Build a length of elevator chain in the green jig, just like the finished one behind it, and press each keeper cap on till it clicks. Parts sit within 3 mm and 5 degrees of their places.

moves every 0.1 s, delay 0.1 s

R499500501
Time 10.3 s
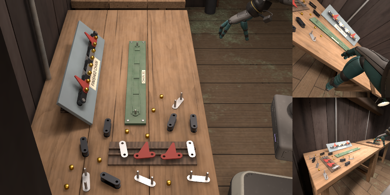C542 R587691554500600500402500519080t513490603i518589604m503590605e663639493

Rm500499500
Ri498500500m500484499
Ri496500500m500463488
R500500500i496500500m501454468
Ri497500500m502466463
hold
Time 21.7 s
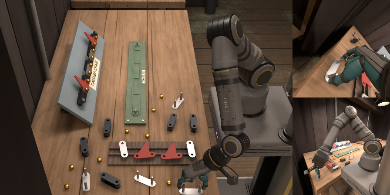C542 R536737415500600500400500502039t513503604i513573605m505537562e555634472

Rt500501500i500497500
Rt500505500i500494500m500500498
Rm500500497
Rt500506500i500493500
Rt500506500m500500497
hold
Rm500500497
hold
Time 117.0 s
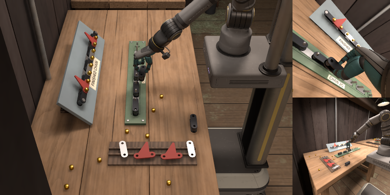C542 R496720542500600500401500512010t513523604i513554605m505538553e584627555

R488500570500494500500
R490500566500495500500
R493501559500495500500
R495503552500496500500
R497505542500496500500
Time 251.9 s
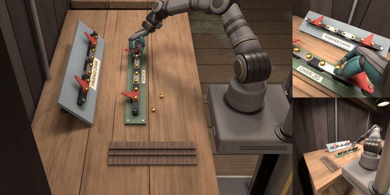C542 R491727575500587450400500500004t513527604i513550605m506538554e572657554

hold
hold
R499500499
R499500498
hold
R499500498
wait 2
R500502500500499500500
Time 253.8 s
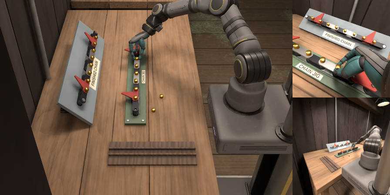C542 R491730575500587450400500500004t513527604i513550605m506538554e572659555

R499497499
R499494499
R499491499t500507498
R499490500
R500492500
hold
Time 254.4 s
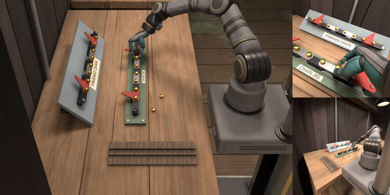C542 R491728574500587450400500500004t513527604i513550605m506538554e572658555

hold
hold
hold
R500502500
R500504500
R500506500
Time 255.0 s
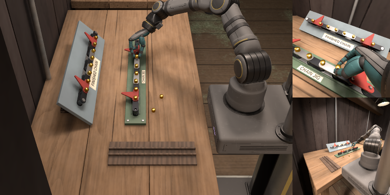C542 R491727575500587450400500500004t513527604i513550605m506538554e572657554

R500505500
R499506500
R499507500
hold
R500503500
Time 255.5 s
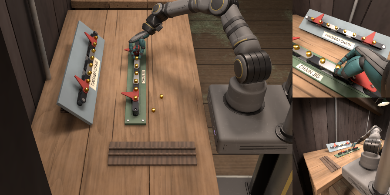C542 R491730575500587450400500500004t513527604i513550605m506538554e572659555

hold
hold
hold
R499497500
R499494500
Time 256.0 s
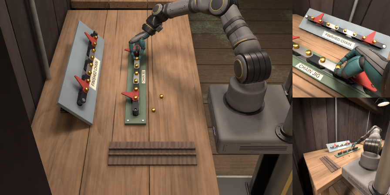C542 R491730575500587450400500500004t513527604i513550605m506538554e572659555

R499491499
R500490499
hold
R500496500
hold
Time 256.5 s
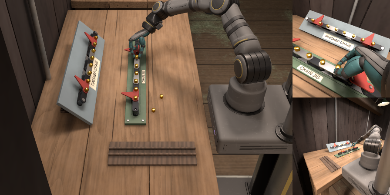C542 R491727575500587450400500500004t513527604i513550605m506538554e572657555

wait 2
R500502500
R500504500
R500505500
R499505500
R499505500
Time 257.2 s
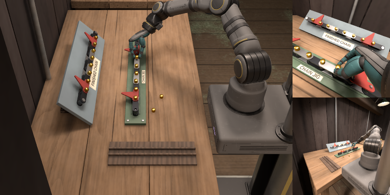C542 R491728575500587450400500500004t513527604i513550605m506538554e572658555

R499506500
R500505500
hold
hold
hold
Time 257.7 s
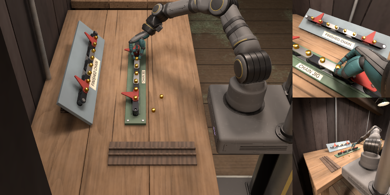C542 R491730575500587450400500500004t513527604i513550605m506538554e572659555

hold
hold
R499497499
R499494499
R499491499
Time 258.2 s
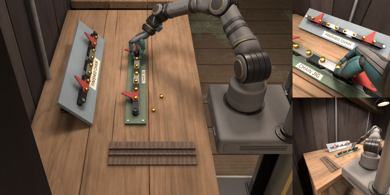C542 R491730575500587450400500500004t513527604i513550605m506538554e572659555

R500491500
R500493500
hold
hold
hold
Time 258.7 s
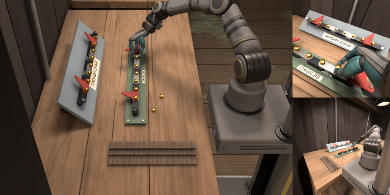C542 R491727575500587450400500500004t513527604i513550605m506538554e572657555

R500502500
R500503500
R500505500
R499504500
R499506499
R499506499
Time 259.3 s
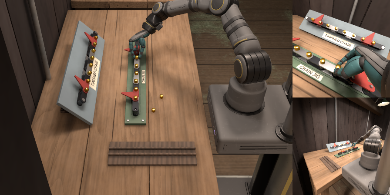C542 R491729575500587450400500500004t513527604i513550605m506538554e572658555

R500506499
R500503500
hold
hold
hold
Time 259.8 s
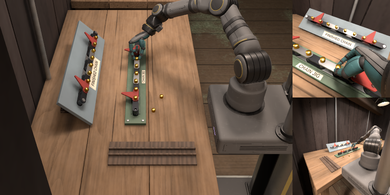C542 R491730575500587450400500500004t513527604i513550605m506538554e572659555

hold
R500497500
R500494500
R499491500
R499490499
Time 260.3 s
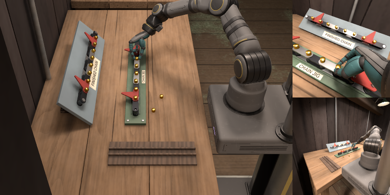C542 R491729575501587450400500500004t513527604i513550605m506538554e572658555

hold
hold
hold
hold
R500502500
R500504500
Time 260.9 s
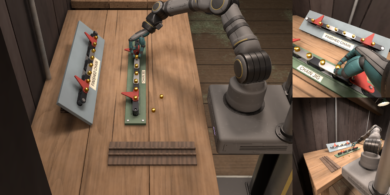C542 R491727575500587450400500500004t513527604i513550605m506538554e572657554

R500505500
R500505500500501500500
R500505500
R500506500
R500505500
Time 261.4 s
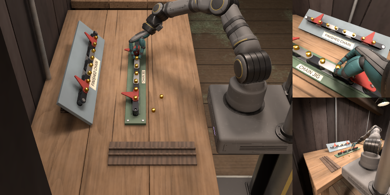C542 R491729575500587450400500500004t513527604i513550605m506538554e572658555

hold
hold
hold
hold
hold
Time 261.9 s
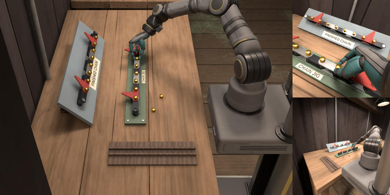C542 R491730575500587450400500500004t513527604i513550605m506538554e572659555

R500501500t500506498
Rt500504499i501496499m500499501
Rm500499502
hold
hold
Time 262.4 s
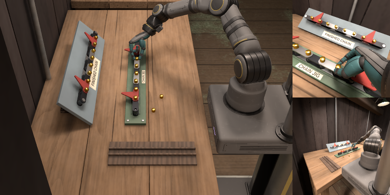C542 R491731575500587450400500500004t513527604i514550606m506537556e572659555

R500497500
R500494500
R500491500
R500491500
R500493500
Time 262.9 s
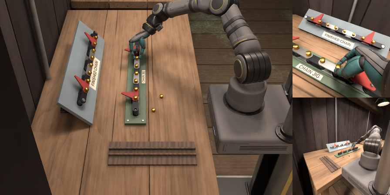C542 R491729575500587450400500501004t513527604i514550606m506537556e572658555

hold
R499498499
hold
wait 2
R499502500
R499503500
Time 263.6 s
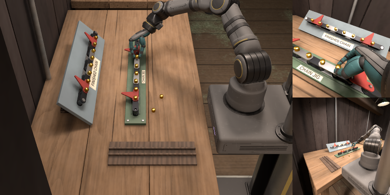C542 R491728575500587450400500500004t513527604i514550606m506537556e572657554

R499505500
R500504500
R500505500
R500506500
hold
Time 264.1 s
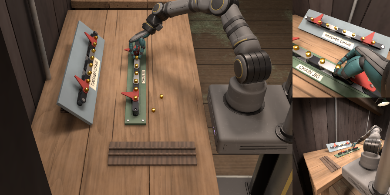C542 R491729575500587450400500500004t513527604i514550606m506537556e572658555

hold
hold
hold
Rt501502500i500498500
Rt500499500i500499500
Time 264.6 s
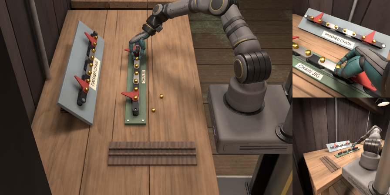C542 R491730575500587450400500500004t513527604i514551606m506537556e572659555

Ri500501500
Rt500498500i500502500
Rt500498500i500503500
Rt500497500i500503500
Rt500497500i500505500m500500502
